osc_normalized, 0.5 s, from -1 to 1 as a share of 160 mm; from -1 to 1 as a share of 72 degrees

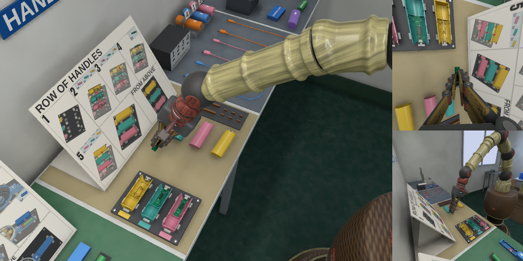R 742 -149 74, 40 -9 -91, 88 -24 41, 6. Camera 536 403 864, 11 -61 -79, -98 -21 2

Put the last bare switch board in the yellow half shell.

[0.109, 0.623, -0.079, 0.055, 0.249, 0.008, 0.91]
